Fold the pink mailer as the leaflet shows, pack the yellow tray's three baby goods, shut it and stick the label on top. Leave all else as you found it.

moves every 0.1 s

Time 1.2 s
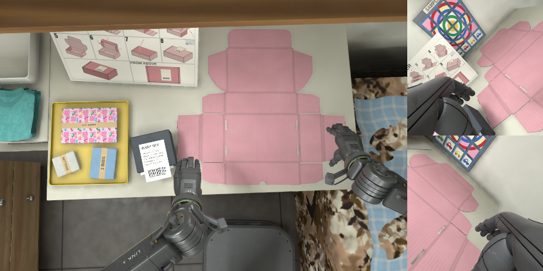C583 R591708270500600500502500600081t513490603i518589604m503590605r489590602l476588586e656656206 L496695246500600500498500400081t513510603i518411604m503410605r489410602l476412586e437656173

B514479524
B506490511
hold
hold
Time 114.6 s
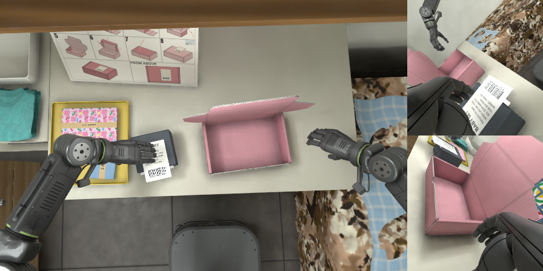C583 R586712268499600500421499562059t512504604i518575605m503575605r489575602l477577591e635647190 L450713260501600500400501501081t512514601i518408603m503408604r490407601l476409584e405652194

R525498495500522499500 L436500490500504501500
R525499494500522499500 L436500490499504502500
R523498495500520499500 L440500490499504502500e495498492
R516499496500514500500e504495492 L459500492e498497498
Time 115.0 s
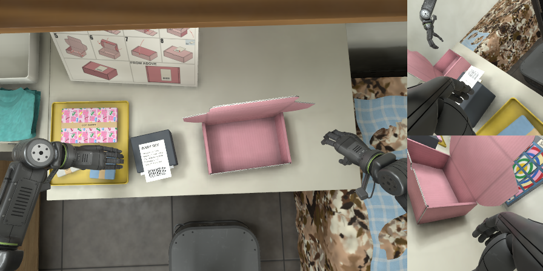C583 R595712266500600500441500580059t512504604i518575605m503575605r489575602l477577591e638645183 L427713257500600500400500506081t512514601i518408603m503408604r490407601l476409584e401653189

R508499498500507500500 L480499496
hold
hold
hold
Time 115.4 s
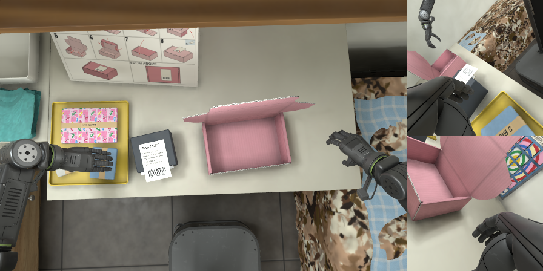C583 R597712266500600500446500584059t512504604i518575605m503575605r489575602l477577591e639644182 L422713256500600499400500507081t512514601i518408603m503408604r490407601l476409584e401652189

hold
hold
R500499498
R501499498
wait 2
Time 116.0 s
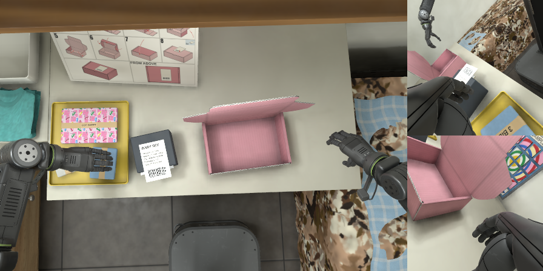C583 R598712266500600500446500584059t512504604i518575605m503575605r489575602l477577591e639644182 L422713256499600499400499507081t512514601i518408603m503408604r490407601l476409584e401652189

hold
L501520501501500499500
L502541503501499499500
L502556504
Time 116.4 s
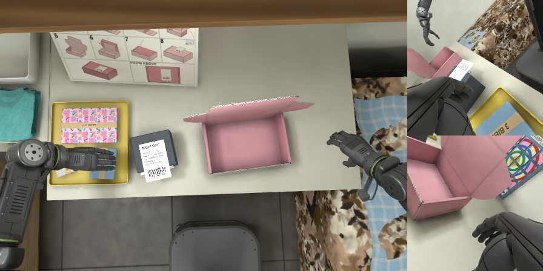C583 R598712265500600500446500584059t512504604i518575605m503575605r489575602l477577591e639644182 L423722257500600500400500507081t512514601i518408603m503408604r490407601l476409584e403655190

L502556503
L501542501
L501526499
L500515499
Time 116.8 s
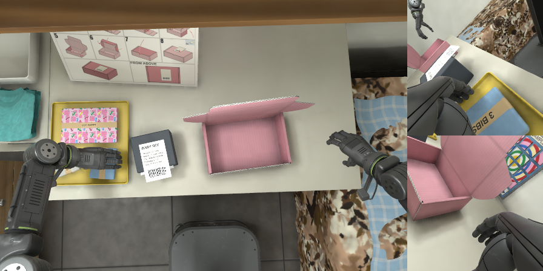C583 R598712266500600500446500584059t512504604i518575605m503575605r489575602l477577591e639644182 L423736258501600500400501507081t512514601i518408603m503408604r490407601l476409584e408663194

L500511498
L500507499
hold
hold
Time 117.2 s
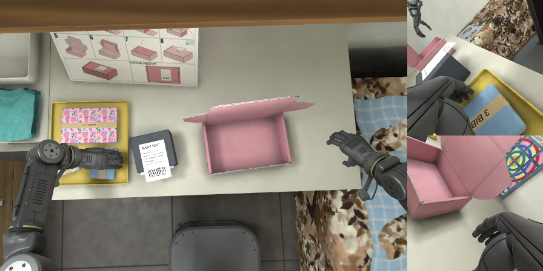C583 R598712266500600500446500584059t512504604i518575605m503575605r489575602l477577591e639644182 L423739258500600500400500506081t512514601i518408603m503408604r490407601l476409584e409665195

hold
Lt500498501i500503501m500502501r500502501l500503502
Lt500493503i500508502m500508501r500508502l500507504
Lt500489503i500511502m500511501r500511501l500509505
Lt500490502m500510501r500511501
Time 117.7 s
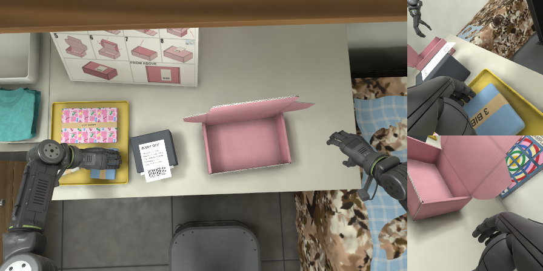C583 R598712266500600500446500584059t512504604i518575605m503575605r489575602l477577591e639644182 L423739258500600500400500506078t512507604i518417605m503416605r490416602l476417588e409665195

Lt500493501i500508501r500505500
Lt500502499i500504501m500501500r500501500l501505502
Lt500497501i500505501
Lt500490502i500506501m501502500r500501500
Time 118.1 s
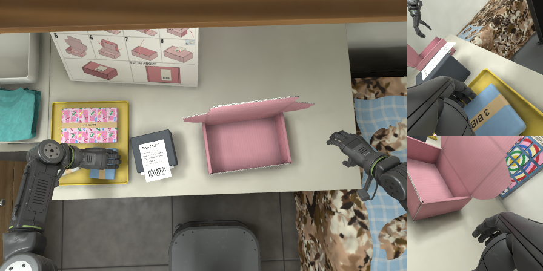C583 R598712266500600500446500584059t512504604i518575605m503575605r489575602l477577591e639644182 L423738258500600500400500507078t513509603i518419605m503418605r490418602l477422590e409665195

Lt500488503m500503500r500502500
L500493499t500484503i500510500m500508500l500502501
L500483499t500485503l500505501e495489500
L500465499t500486503m500507500r500502500e488479494
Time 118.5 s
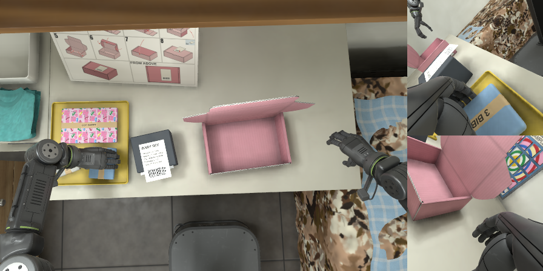C583 R598712266500600500446500584059t512504604i518575605m503575605r489575602l477577591e639644182 L423735258500600500400500507076t513508604i518420605m503420605r490419602l477426591e409664195

L501448498500499500500m500505500e483472490
L510441499500496500500r500502500e482472486
L522444501500491500500e485475487
L539462504500484500500e490483490
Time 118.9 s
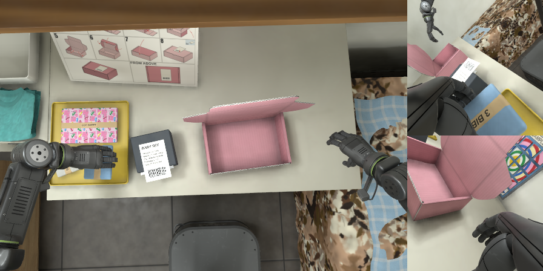C583 R598712266500600500446500584059t512504604i518575605m503575605r489575602l477577591e639644182 L428716258499600501400499500076t513509604i518421605m503420605r490420602l477427591e402654190

L554479506500478499500e495489496
L563493507500474499500
L566499507500473499500
L567500507500472499500
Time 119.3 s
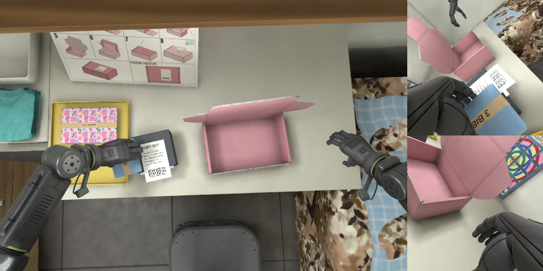C583 R598712266500600500446500584059t512504604i518575605m503575605r489575602l477577591e639644182 L449713261499600500405499469076t513509604i518421605m503420605r489420602l477427591e401651189

L567500507501472499500e512492517
L568500507501473498500e518487524
L568500507501473498500e524485529
L567501507501473499500
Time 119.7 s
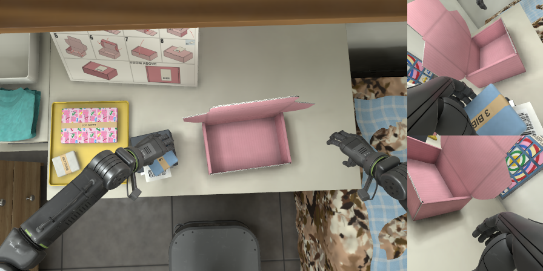C583 R598712266500600500446500584059t512504604i518575605m503575605r489575602l477577591e639644182 L473713264500600500421499439076t513509604i518421605m503420605r489420602l477427591e406647196

L567501507501473500500
L567501508501473500500
L568500508501472499500
L567500508501472499500
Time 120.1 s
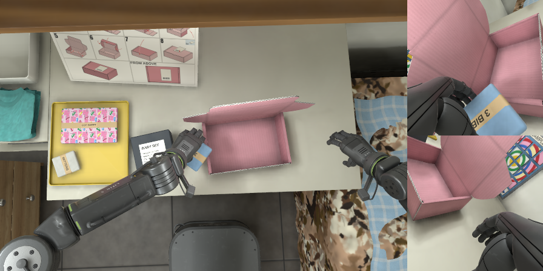C583 R598712266500600500446500584059t512504604i518575605m503575605r489575602l477577591e639644182 L497714267500600499445499416076t513509604i518421605m503420605r489420602l477427591e420646209

L567500508501472499500e561515531
L567501508501472500500e568512528
L567501508501472500500e575511524
R499499498 L567501508501472500500e579513517
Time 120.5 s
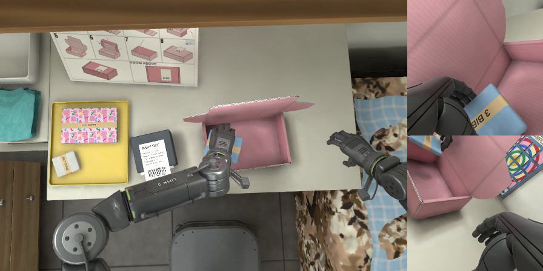C583 R598712266500600500446500584059t512504604i518575605m503575605r489575602l477577591e639644182 L517714271500600499472499404076t513509604i518421605m503420605r489420602l477427591e443650219

L567501508501472500500e585511510
L567500507501473500500e589517501
L563501506501474500500e589519492
L543500503501482500500e564516490
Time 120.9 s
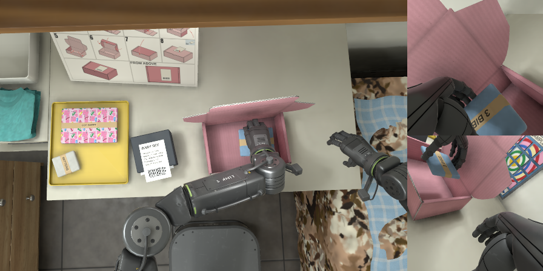C583 R598712265500600500446500584059t512504604i518575605m503575605r489575602l477577591e639644182 L543714275500600500509500400076t513509604i518421605m503420605r489420602l477427591e472655221

L521500500
L504500498501497500500
hold
hold
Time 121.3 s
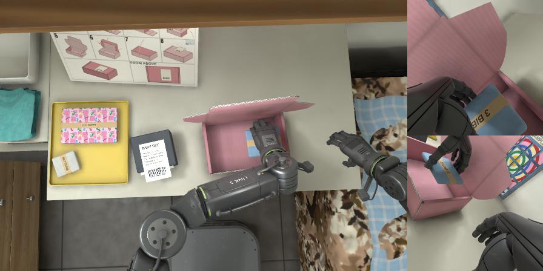C583 R598712265500600500446500584059t512504604i518575605m503575605r489575602l477577591e639644182 L546714275500600500514500401076t513509604i518421605m503420605r489420602l477427591e480657220

L499519503
L499537506
L499552505e516537486
L498553502e516541483
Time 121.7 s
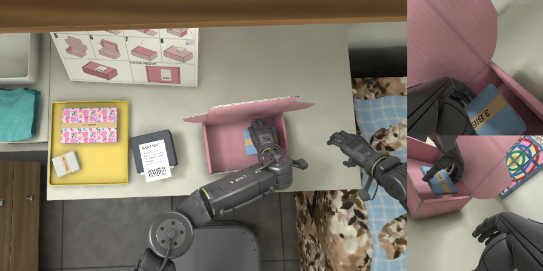C583 R598712265500600500446500584059t512504604i518575605m503575605r489575602l477577591e639644182 L546725276500600500514500401076t513509604i518421605m503420605r489420602l477427591e483663217

L498541499e513532485
L498526498e510519489
L499515499
L498511499t499485503r501502501
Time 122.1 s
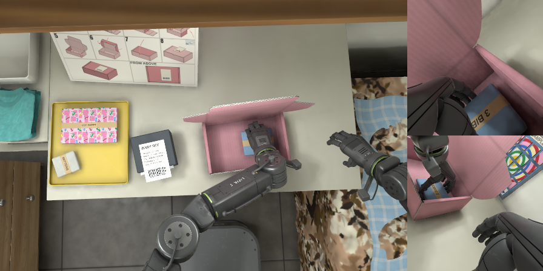C583 R598712265500600500446500584059t512504604i518575605m503575605r489575602l477577591e639644182 L546736277500600500514500401076t513509604i518421605m503420605r489420602l477427591e487672213

hold
hold
Lr500501500
hold
L499499499
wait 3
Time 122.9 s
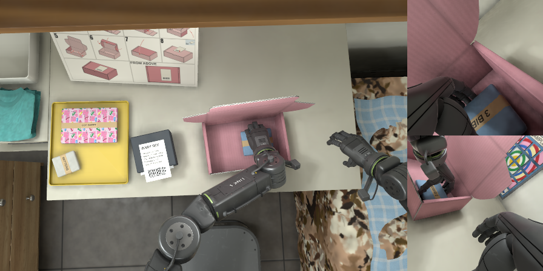C583 R598712265500600500446500584059t512504604i518575605m503575605r489575602l477577591e639644182 L546738277500600500514500401076t512509604i518421605m503420605r490419602l477427591e487673213

hold
hold
L498499498
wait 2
Lt501484503i499508501
hold
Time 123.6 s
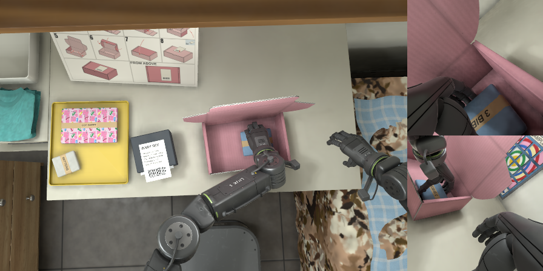C583 R598712265500600500446500584059t512504604i518575605m503575605r489575602l477577591e639644182 L546738276500600500514500401076t512509604i518421605m503420605r490419602l477427591e487673213

hold
L499497499t500493502i500505500m500503500r500501500
L499496499t499501500i500501500m500501500r500501500
L499494499t499501499i500499500m500499500r500499500l500499500
